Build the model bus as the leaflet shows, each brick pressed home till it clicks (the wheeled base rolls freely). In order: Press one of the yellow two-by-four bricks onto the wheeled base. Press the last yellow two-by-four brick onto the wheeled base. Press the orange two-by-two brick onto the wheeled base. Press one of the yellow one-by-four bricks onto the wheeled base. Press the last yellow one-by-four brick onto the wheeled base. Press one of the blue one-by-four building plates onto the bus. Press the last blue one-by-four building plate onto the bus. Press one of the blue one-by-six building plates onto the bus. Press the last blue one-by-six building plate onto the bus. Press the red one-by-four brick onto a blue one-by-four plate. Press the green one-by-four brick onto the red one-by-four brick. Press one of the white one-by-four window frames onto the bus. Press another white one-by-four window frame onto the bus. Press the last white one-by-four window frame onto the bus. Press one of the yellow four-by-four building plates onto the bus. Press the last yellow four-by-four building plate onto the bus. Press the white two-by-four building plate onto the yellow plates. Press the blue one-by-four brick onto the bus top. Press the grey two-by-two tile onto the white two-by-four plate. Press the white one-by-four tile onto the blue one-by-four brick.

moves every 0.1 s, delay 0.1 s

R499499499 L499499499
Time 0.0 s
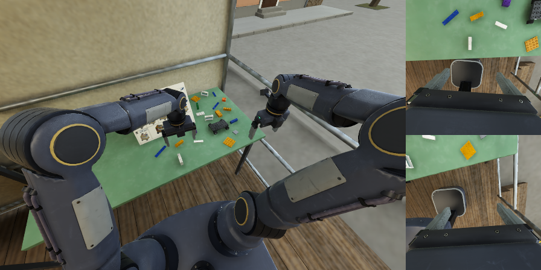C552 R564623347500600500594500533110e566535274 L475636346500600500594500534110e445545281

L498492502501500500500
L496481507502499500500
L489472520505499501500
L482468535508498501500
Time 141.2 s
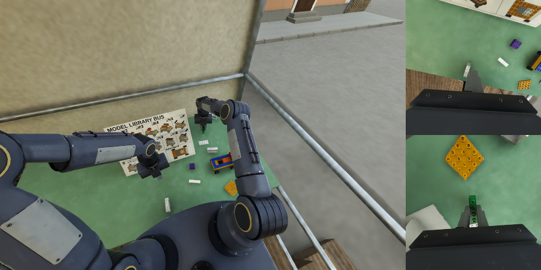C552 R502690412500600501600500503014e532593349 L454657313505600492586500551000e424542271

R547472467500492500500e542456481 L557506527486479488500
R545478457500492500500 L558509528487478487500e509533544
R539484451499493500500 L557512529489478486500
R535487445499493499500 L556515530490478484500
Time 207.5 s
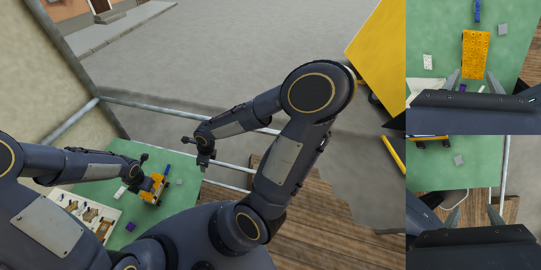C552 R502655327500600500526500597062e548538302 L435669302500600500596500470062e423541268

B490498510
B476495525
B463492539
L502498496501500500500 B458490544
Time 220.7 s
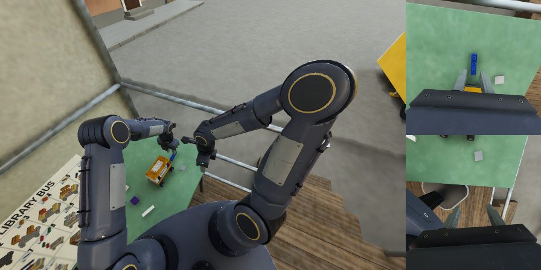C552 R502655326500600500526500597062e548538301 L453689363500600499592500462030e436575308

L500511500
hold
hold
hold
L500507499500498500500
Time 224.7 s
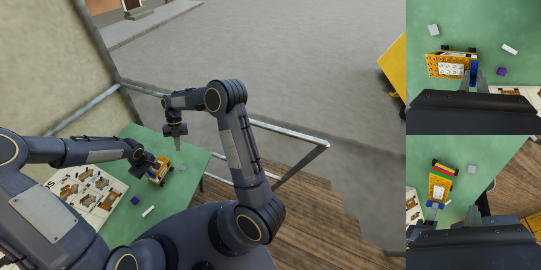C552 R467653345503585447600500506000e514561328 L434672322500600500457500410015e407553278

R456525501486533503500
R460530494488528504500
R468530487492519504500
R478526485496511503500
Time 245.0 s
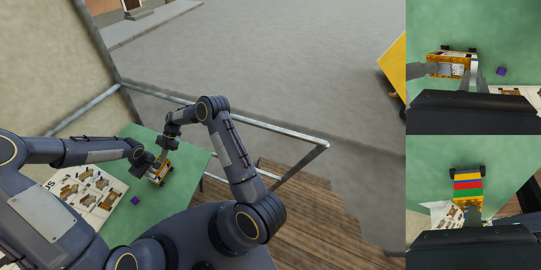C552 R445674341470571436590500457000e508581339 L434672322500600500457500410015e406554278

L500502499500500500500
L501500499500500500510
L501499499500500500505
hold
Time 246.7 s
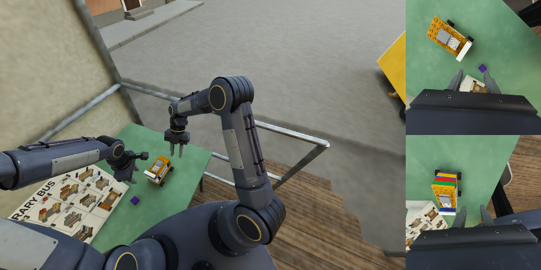C552 R469658340491589455598501481039e517558326 L424655312500600501516500401055e407543258

R561492499523481498540 L480497477499462500540
R561495499523481499540 L480500477500462500533
R554500499520483500535 L482504479500466500500
R544505500517485501500 L485507482500470500500
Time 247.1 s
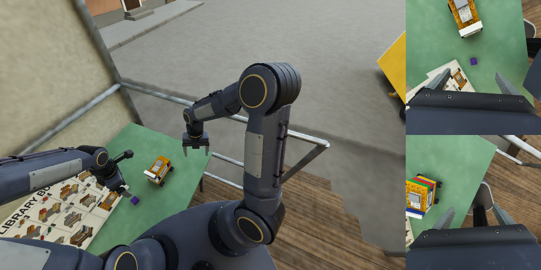C552 R494655340501599485600500508097e531543311 L415654302500600500566500425110e409540249

R530510500512490501500 L489511487500478501500
R516512499506495501500 L493513492500487501500
R506508499502498500500 L497509496
R502503499 L499503498500499500500
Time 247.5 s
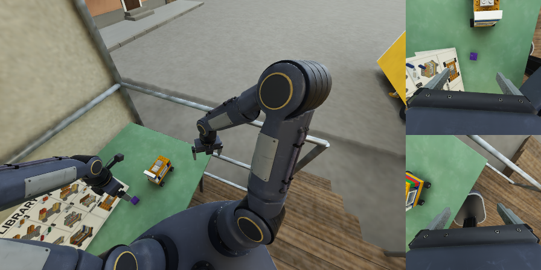C552 R505659340500600499598500521110e539539305 L411659298500600500584500446110e409540248

L501500499500500500500
L501499499
hold
hold
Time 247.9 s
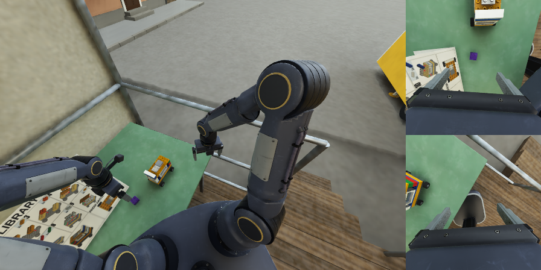C552 R505660340500600500598500521110e539539305 L411660298500600500585500447110e408540248

hold
hold
hold
hold
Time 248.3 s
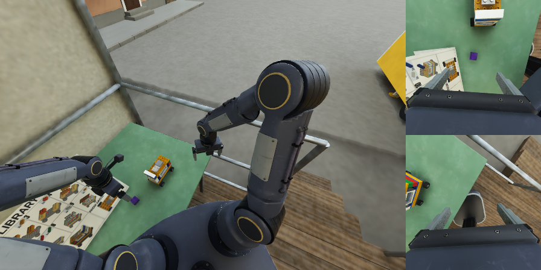C552 R505660340500600500598500521110e539539305 L411659298500600500585500447110e408540248

hold
hold
hold
hold
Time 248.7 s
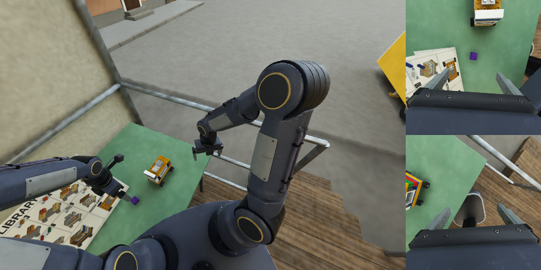C552 R505660340500600500598500521110e539539305 L411659298500600500584500447110e408540248

done
